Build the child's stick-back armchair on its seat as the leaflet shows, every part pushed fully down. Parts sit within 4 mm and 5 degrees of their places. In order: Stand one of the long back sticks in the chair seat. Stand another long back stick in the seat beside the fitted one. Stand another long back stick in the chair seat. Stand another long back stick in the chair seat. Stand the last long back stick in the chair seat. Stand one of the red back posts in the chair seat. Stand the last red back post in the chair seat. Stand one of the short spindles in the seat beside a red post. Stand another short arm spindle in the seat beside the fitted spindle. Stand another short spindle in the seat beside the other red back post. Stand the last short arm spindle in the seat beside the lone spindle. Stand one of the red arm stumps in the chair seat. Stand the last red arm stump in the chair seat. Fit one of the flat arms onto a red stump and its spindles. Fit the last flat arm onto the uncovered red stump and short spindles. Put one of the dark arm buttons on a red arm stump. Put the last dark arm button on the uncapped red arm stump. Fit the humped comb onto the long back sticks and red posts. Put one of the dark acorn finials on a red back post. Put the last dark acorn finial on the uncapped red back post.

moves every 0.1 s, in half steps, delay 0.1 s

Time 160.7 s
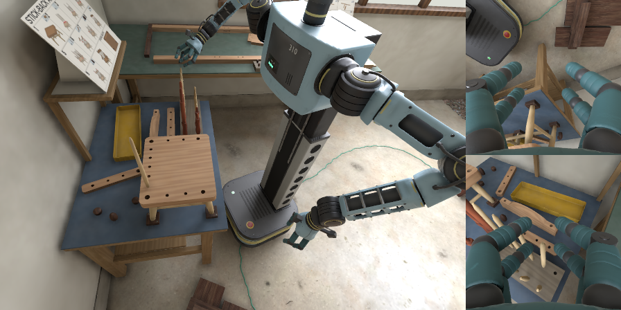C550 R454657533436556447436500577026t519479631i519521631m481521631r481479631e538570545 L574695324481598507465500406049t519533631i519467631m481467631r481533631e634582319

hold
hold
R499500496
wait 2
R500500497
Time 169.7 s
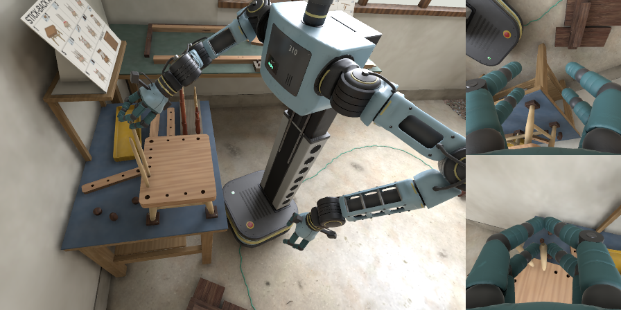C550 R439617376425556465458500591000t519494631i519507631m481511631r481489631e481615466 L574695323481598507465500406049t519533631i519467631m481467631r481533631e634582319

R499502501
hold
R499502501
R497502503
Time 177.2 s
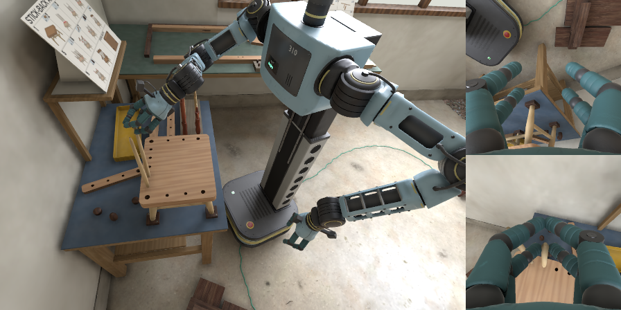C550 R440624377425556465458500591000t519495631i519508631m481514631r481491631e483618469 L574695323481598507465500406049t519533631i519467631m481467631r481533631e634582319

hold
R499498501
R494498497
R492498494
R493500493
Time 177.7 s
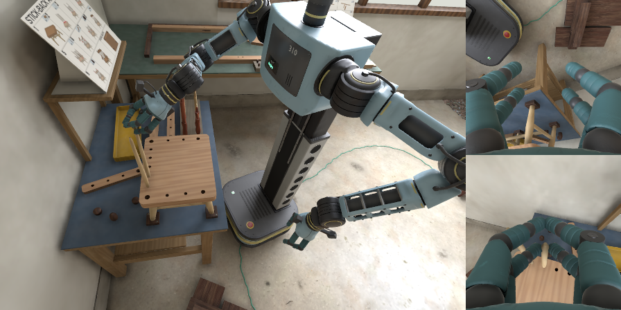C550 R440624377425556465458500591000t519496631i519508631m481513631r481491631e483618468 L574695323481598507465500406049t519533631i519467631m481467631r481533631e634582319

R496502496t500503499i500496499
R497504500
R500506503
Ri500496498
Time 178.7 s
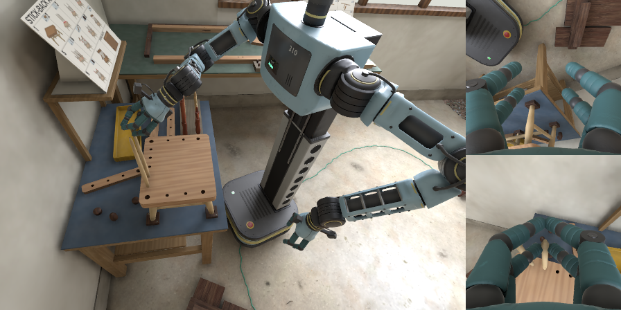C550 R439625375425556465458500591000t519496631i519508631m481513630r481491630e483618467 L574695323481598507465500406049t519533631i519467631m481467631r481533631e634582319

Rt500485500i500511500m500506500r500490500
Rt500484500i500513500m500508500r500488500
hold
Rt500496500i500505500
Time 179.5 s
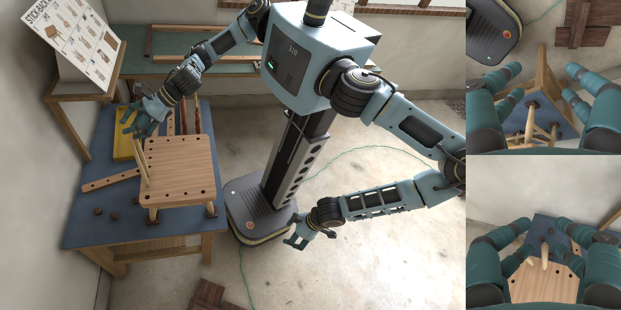C550 R439625375425556465458500591027t519479631i519521631m481521631r481479631e483618467 L574695323481598507465500406049t519533631i519467631m481467631r481533631e634582319

R517452509
R521440511e489480491
R522438512e488478490
R519438512e488476490
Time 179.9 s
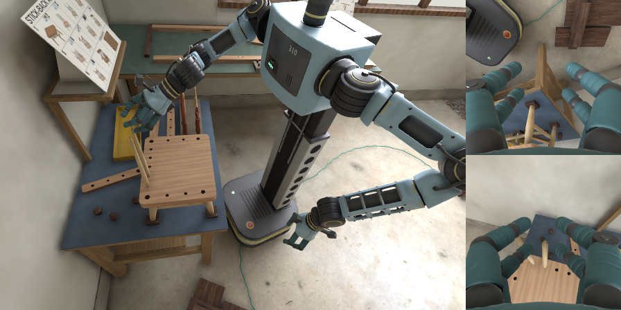C550 R441618376425556465458500591027t519479631i519521631m481521631r481479631e482616467 L574695323481598507465500406049t519533631i519467631m481467631r481533631e634582319

R517452512
R510470507
hold
hold
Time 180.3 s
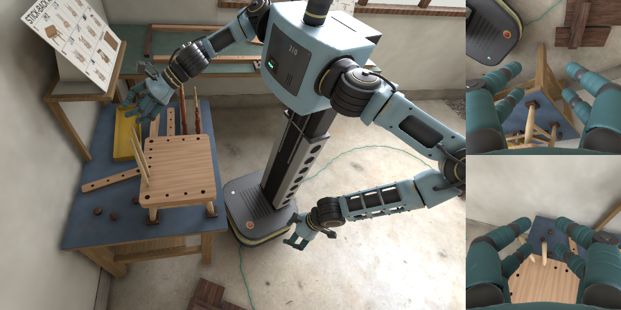C550 R444610378425556465458500591027t519479631i519521631m481521631r481479631e481613466 L574695323481598507465500406049t519533631i519467631m481467631r481533631e634582319

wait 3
R496496504500500503500
R483492508502496511500
R460484513505492526500
R436476522510486540500
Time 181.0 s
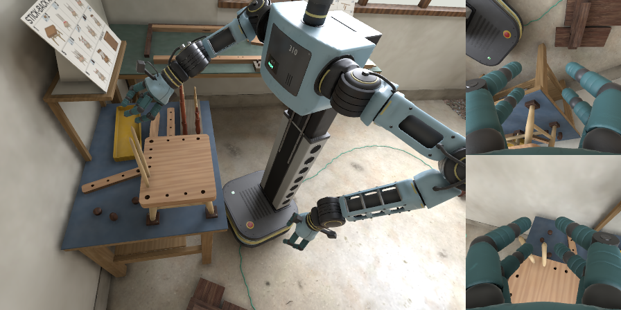C550 R443610378424555465458499591027t519479631i519521631m481521631r481479631e480613466 L574695323481598507465500406049t519533631i519467631m481467631r481533631e634582319

R414464531515480557500e488492563
R401452543526474574500e490490580
R399442553538468590500e494486599
R407438562554462605500e497474615
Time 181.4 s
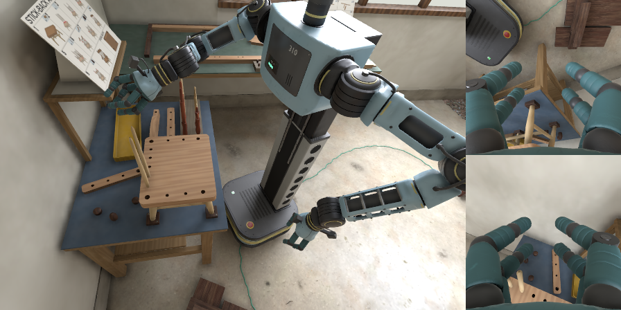C550 R430605381415535461452480585027t519479631i519521631m481521631r481479631e478611475 L574695323481598507465500406049t519533631i519467631m481467631r481533631e634582319

R424442568572458616500e504466627
R446456575592452625500e514456638
R473484580610448630500e526448642
R498524589628444629500e539438644
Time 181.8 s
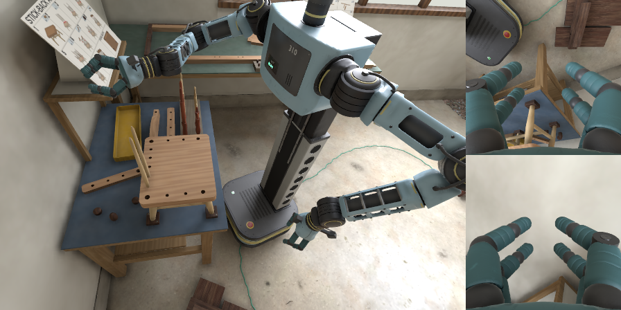C550 R416594391415498447466426558027t519479631i519521631m481521631r481479631e478606494 L574695323481598507465500406049t519533631i519467631m481467631r481533631e634582319

R519574605643440624500
R534622633654436616500
R544664670662430600500
R552690714667428582500
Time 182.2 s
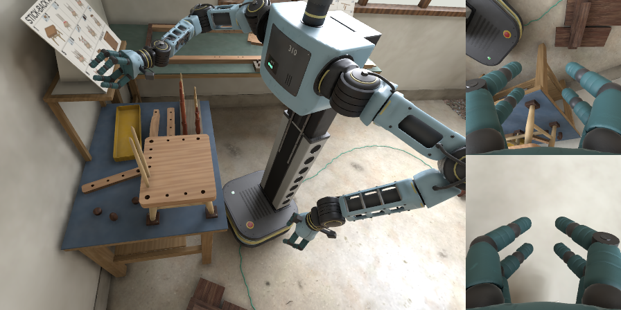C550 R417602405441497419525404485027t519479631i519521631m481521631r481479631e486596517 L574695324481598507465500406049t519533631i519467631m481467631r481533631e634582319

R560698761666426561500
R572686800659428538500
R585658826649432517500
R597620830637438498500
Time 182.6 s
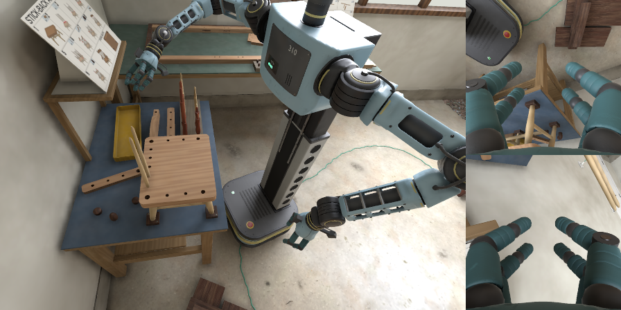C550 R427634443464554424572464440027t519479631i519521631m481521631r481479631e501582534 L574695324481598507465500406049t519533631i519467631m481467631r481533631e634582319

R605578815621448483500e589434537
R606542784603458472500e580452527
R602516741583468469500
R588500688565476470500
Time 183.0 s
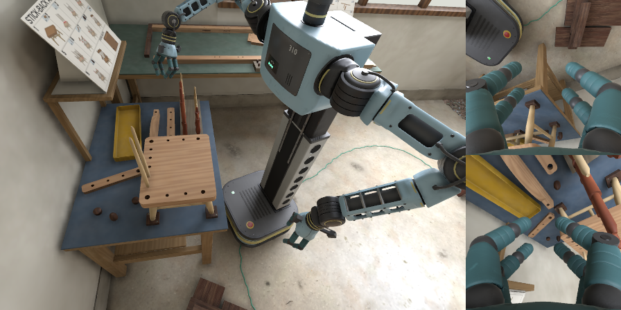C550 R443651495484594469589501454027t519479631i519521631m481521631r481479631e516571542 L574695324481598507465500406049t519533631i519467631m481467631r481533631e634582319

R568492631546484476500
R541492576529490484500
R521496535
hold
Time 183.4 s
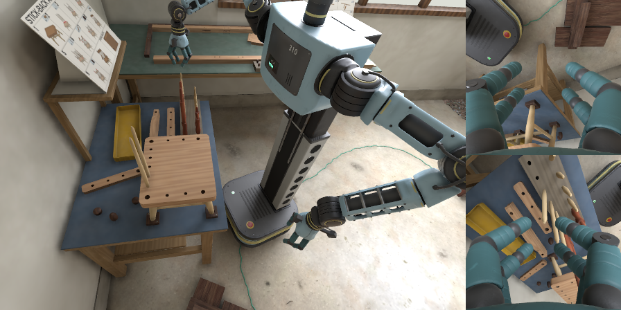C550 R455651522498600497594501465027t519479631i519521631m481521631r481479631e523566543 L574695324481598507465500406049t519533631i519467631m481467631r481533631e634582319

R503500503
hold
hold
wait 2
R500500497
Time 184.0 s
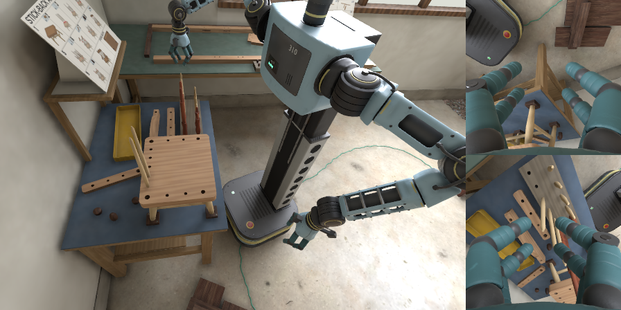C550 R456651523500600500594500465027t519479631i519521631m481521631r481479631e523565543 L574695324481598507465500406049t519533631i519467631m481467631r481533631e634582319

R502500496
R502500496
hold
hold
hold
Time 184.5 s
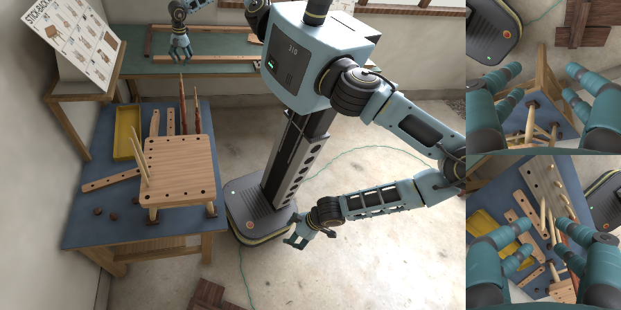C550 R456651523500600500594500465027t519479631i519521631m481521631r481479631e523565543 L574695324481598507465500406049t519533631i519467631m481467631r481533631e634582319

R500518500
R500536500
R500552500
R500556500
R500558500
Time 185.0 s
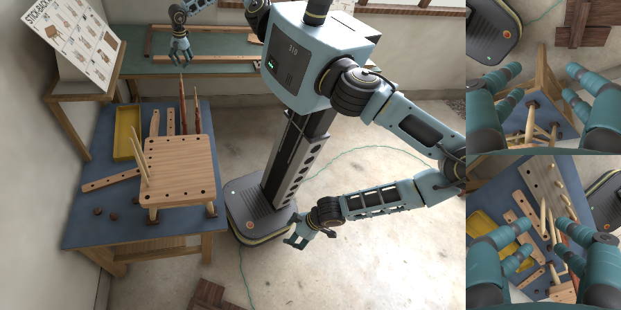C550 R456656523500600500594500465027t519479631i519521631m481521631r481479631e521567543 L574695324481598507465500406049t519533631i519467631m481467631r481533631e634582319

R500556500
R503556500
R501548499500502503500
R501534499
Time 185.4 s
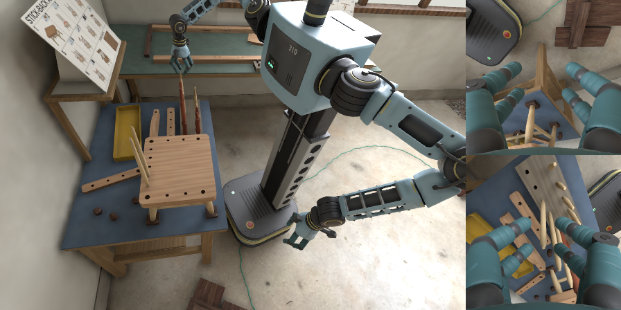C550 R456665523501600500594499465027t519479631i519521631m481521631r481479631e517569542 L574695324481598507465500406049t519533631i519467631m481467631r481533631e634582319

hold
hold
Rt500505500i500496500m500496500r500504500
hold
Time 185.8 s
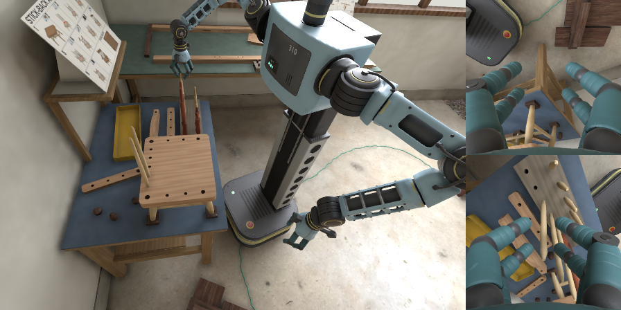C550 R456670523500600500594500465027t519479631i519521631m481521631r481479631e516571541 L574695324481598507465500406049t519533631i519467631m481467631r481533631e634582319

R501500501t500505500i500496500
Rt500505500i500496500m500496500r500504500
Rt500505500i500496500
Rt500505500i500496500m500496500r500504500
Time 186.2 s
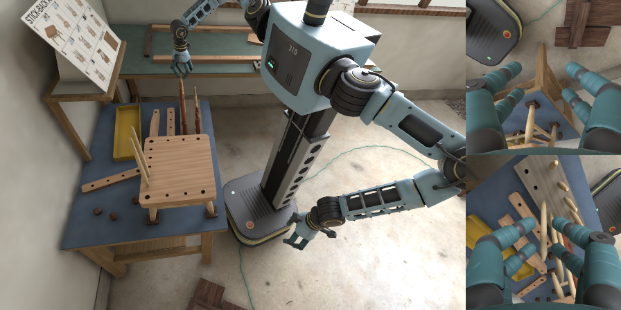C550 R456670523499600500594501465016t519485631i519517631m481517631r481483631e516571541 L574695324481598507465500406049t519533631i519467631m481467631r481533631e634582319

Rt500505500i500496500m500496500r500504500
Rt500505500i500496500
Rt500505500i500496500m500496500r500504500
Rt500505500i500496500r500504500
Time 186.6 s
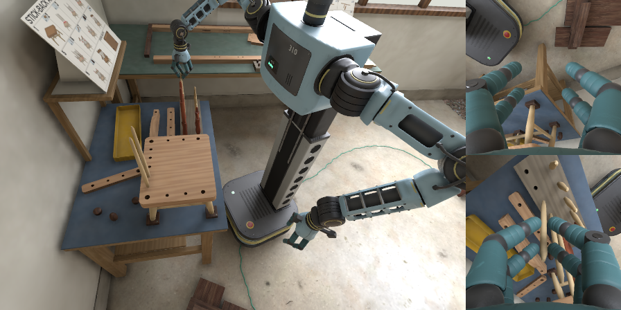C550 R456670523499600500594501465005t519491631i519512631m481513631r481487631e516571541 L574695324481598507465500406049t519533631i519467631m481467631r481533631e634582319

Ri500496500m500501500r500499500
Ri500496500m500501500
Ri500495500
Ri500499500m500499500r500501500
Rt500504498i500495497m500495498r500506498
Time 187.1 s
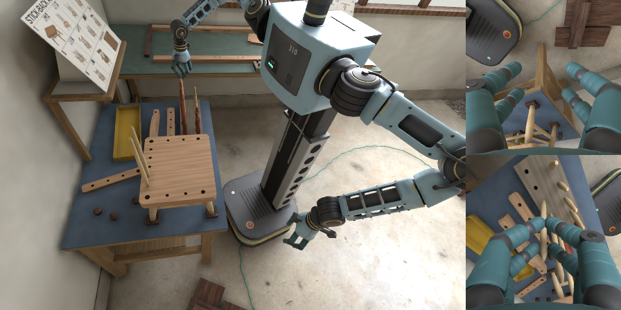C550 R456670523499600500594501465000t519495632i519508632m481513631r481487631e516571541 L574695324481598507465500406049t519533631i519467631m481467631r481533631e634582319

Ri500495497
Rt500504498
Rm500496499r500504499
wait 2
R501472499e515496505
R501446499
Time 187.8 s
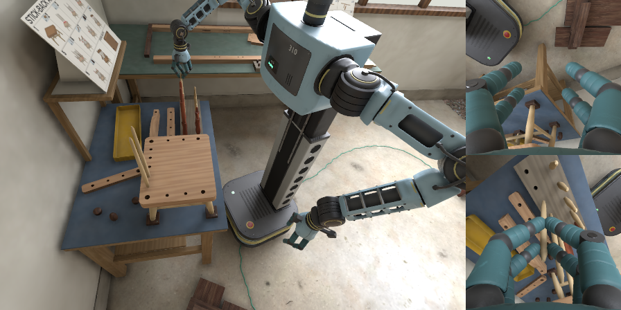C550 R456670523499600500594501465000t519496631i519508631m481512631r481489631e516571541 L574695324481598507465500406049t519533631i519467631m481467631r481533631e634582319

R499424499
R497418497500498500500i500496498
R489426494
R481438488t500503499
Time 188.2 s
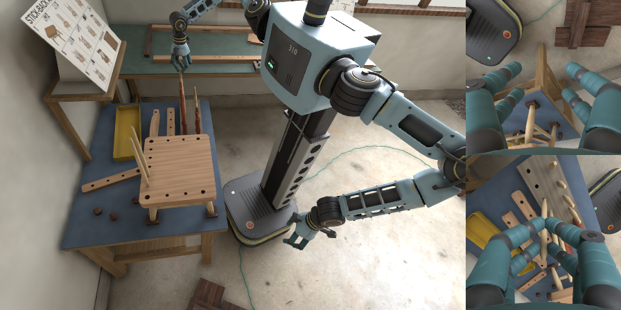C550 R455660523499600500594501465000t519496631i519508631m481512631r481489631e520568543 L574695324481598507465500406049t519533631i519467631m481467631r481533631e634582319

R468444480499498499500
R457444472t500502499
R448442459500496500500
R438438445500494500500
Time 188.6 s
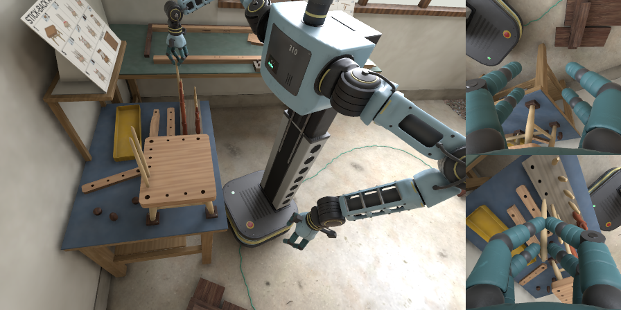C550 R451650520499600500594500466000t519496631i519509631m481512631r481489631e519568542 L574695324481598507465500406049t519533631i519467631m481467631r481533631e634582319

R432436430500494500500
R428434420500494500500
R430434407500494500500
R434434397500492500500i500497499
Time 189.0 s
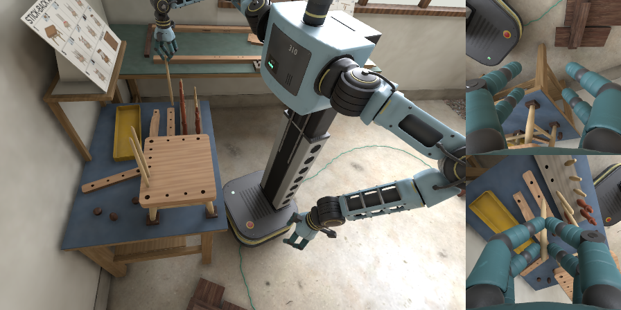C550 R440639510500600500595500469000t519496631i519508631m481512631r481489631e510574539 L574695324481598507465500406049t519533631i519467631m481467631r481533631e634582319

R445436388500492500500
R455436381501492501500
R468440377501494501500e420524432
R478442373501494501500
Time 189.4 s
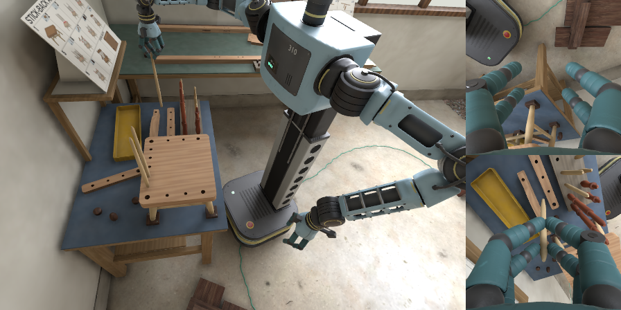C550 R430629493500600500596500473000t519496631i519509631m481512631r481489631e496582531 L574695324481598507465500406049t519533631i519467631m481467631r481533631e634582319

R486446371500492500500
R495450368499492501500
R502456367499492501500
R509462366499492501500e446490419
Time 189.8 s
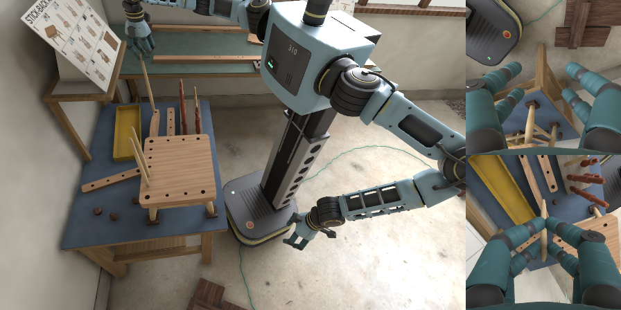C550 R427620471500600500597500477000t519496631i519509631m481512631r481489631e484584518 L574695324481598507465500406049t519533631i519467631m481467631r481533631e634582319

R515468363e451482415
R518472363500494500500e458470416
R522478362500492500500e461464411
R525484362499492501500e466466411
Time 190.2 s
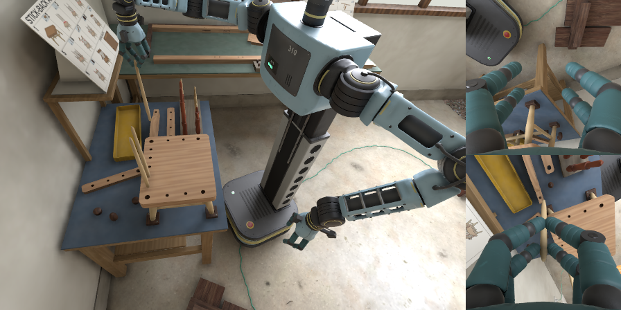C550 R428614449500600500598500480000t519496631i519509631m481512631r481489631e476582505 L574695324481598507466500406049t519533631i519467631m481467631r481533631e634582319

R526490361499492501500e475476403
R527494362499492501500e479484399
R527498362
R527498365497494500500
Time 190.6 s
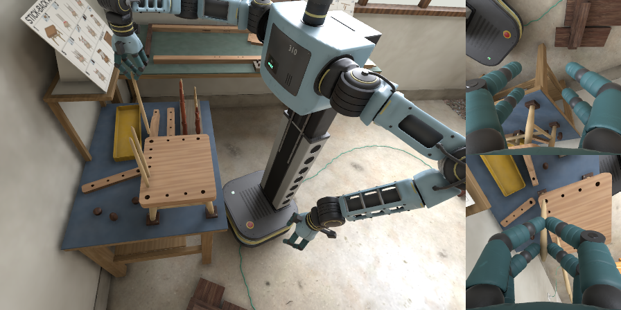C550 R432612426500600501599500485000t519496631i519509631m481512631r481489631e471577489 L574695324481598507465500406049t519533631i519467631m481467631r481533631e634582319

R526500375497494500500t500502499
R522500389497494500500
R519502409499494501500
R515506426
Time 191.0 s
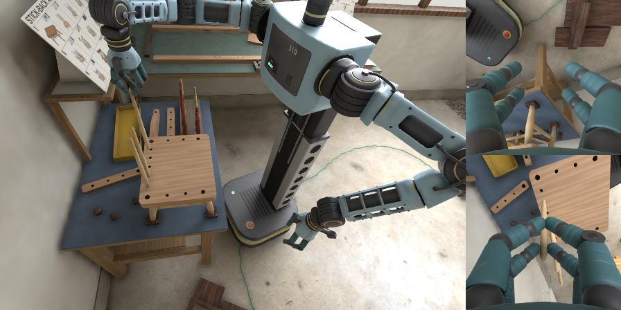C550 R436612405500600501599500488000t519496631i519509631m481512631r481489631e470575471 L574695323481598507465500406049t519533631i519467631m481467631r481533631e634582319

R512514445
R507522461499498501500
R505536479
R502544490
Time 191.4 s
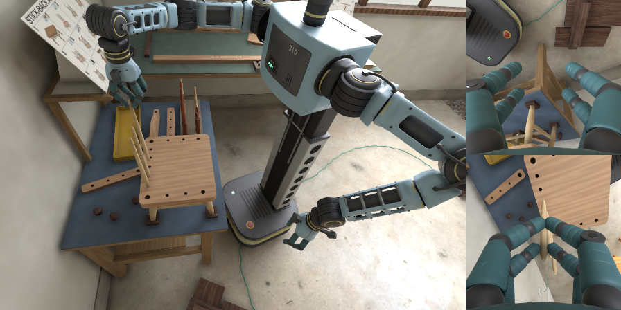C550 R438614393500600501600500490000t519496631i519509631m481512631r481489631e472575460 L574695323481598507465500406049t519533631i519467631m481467631r481533631e634582319

R501536499
hold
hold
hold
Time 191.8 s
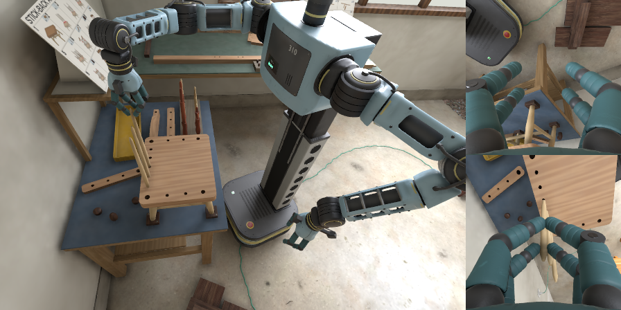C550 R438620392500600501600500491000t519496631i519509631m481512631r481489631e472578460 L574695323481598507465500406049t519533631i519467631m481467631r481533631e634582319

hold
hold
hold
R501498507
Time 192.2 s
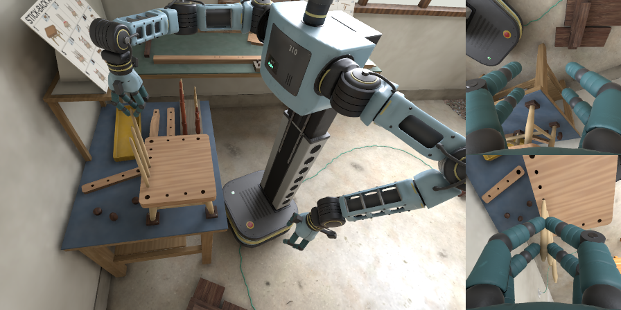C550 R438620392500600500600500491000t519496631i519509631m481512631r481489631e472578460 L574695323481598507465500406049t519533631i519467631m481467631r481533631e634582319

hold
hold
hold
hold
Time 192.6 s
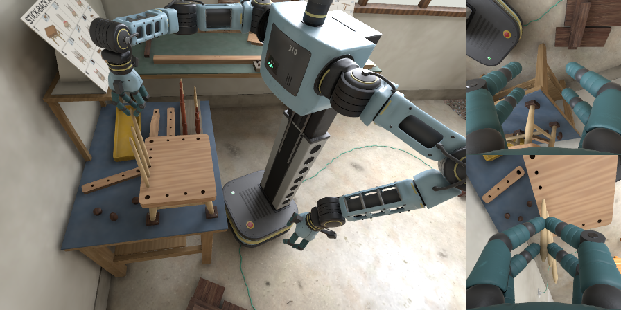C550 R438620392500600500600500491000t519496631i519509631m481512631r481489631e472578460 L574695323481598507465500406049t519533631i519467631m481467631r481533631e634582319

R503500503
hold
R503502503
R500502503
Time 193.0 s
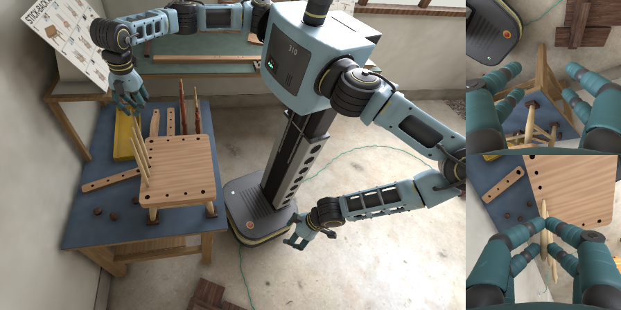C550 R438620392500600500600500491000t519496631i519509631m481512631r481489631e472578460 L574695323481598507465500406049t519533631i519467631m481467631r481533631e634582319

hold
R501502501
R501502501
hold
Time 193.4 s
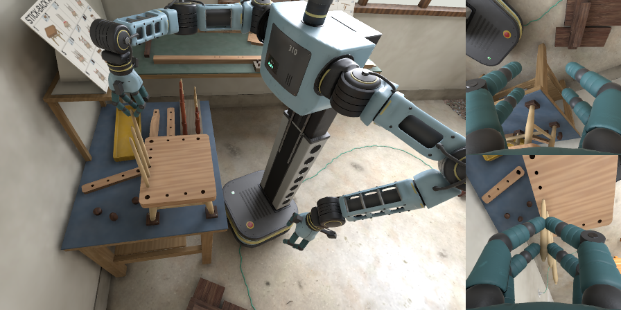C550 R438621392500600500600500491000t519496631i519509631m481512631r481489631e472578460 L574695323481598507465500406049t519533631i519467631m481467631r481533631e634582319

R501502501
R501502501
R501504501
R500504503
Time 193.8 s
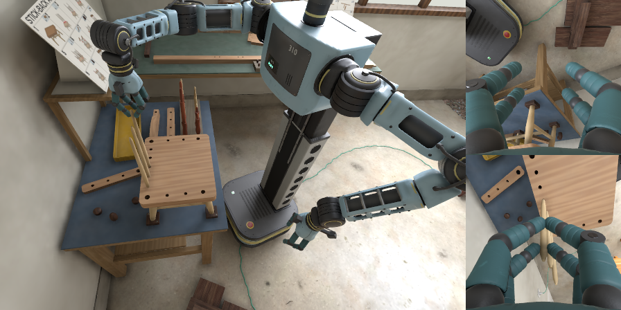C550 R438621392500600500600500491000t519496631i519509631m481512631r481489631e472578460 L574695323481598507465500406049t519533631i519467631m481467631r481533631e634582319

R501504504
R501504504
R503504503
R503504503
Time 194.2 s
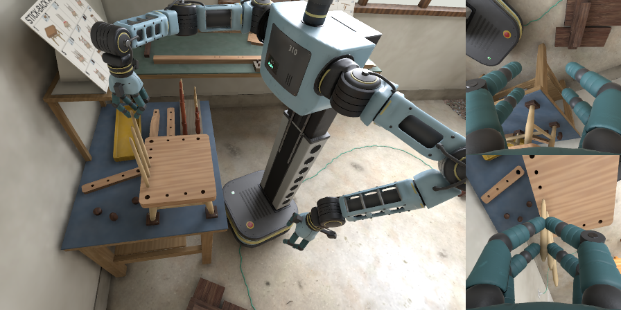C550 R438622392500600500600500491000t519496631i519509631m481512631r481489631e472579460 L574695323481598507465500406049t519533631i519467631m481467631r481533631e634582319

hold
R500502503
R500500503
hold
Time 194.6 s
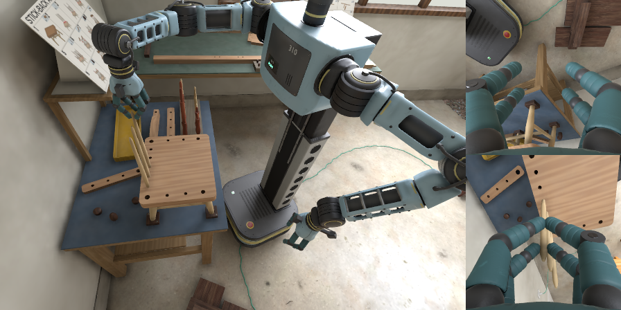C550 R438623392500600500600500491000t519496631i519509631m481512631r481489631e472579460 L574695323481598507465500406049t519533631i519467631m481467631r481533631e634582319

hold
R501508504
R503516506
R501524507
R501526507
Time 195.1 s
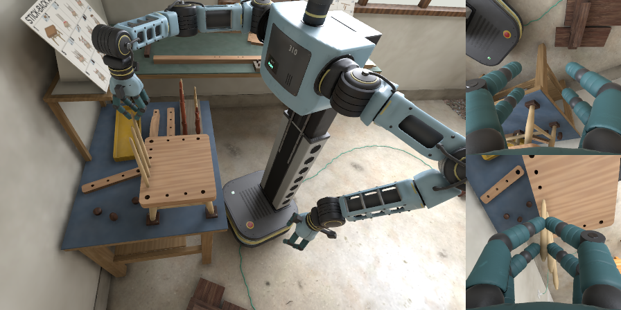C550 R438624392500600500600500491000t519496631i519509631m481512631r481489631e472579460 L574695323481598507465500406049t519533631i519467631m481467631r481533631e634582319

hold
R501510504
hold
hold
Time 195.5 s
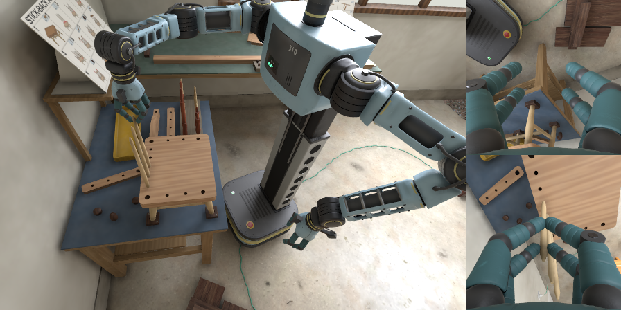C550 R438627392500600500600500491000t519496631i519509631m481512631r481489631e472581461 L574695323481598507465500406049t519533631i519467631m481467631r481533631e634582319

hold
Rt500501499
Rt500496500i500501499m500499499r500501499
Rt500488500i500509500m500505500r500495500
Rt500483500i500514500m500509500r500491500
Ri500512501m500509501r500491501
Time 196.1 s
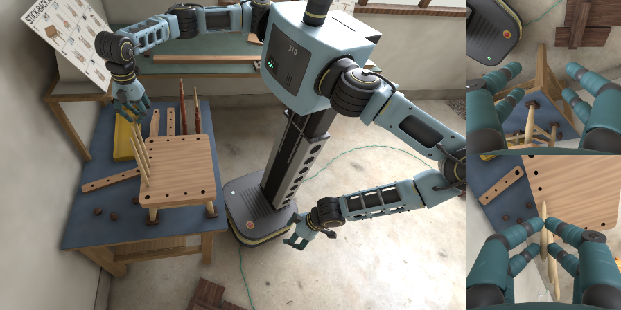C550 R438628392500600500600500491003t519491631i519510630m481513631r481488631e472581461 L574695323481598507465500406049t519533631i519467631m481467631r481533631e634582319

Rt500493500m500506500
Rr500497500
Ri500501500m500501500
R503496503
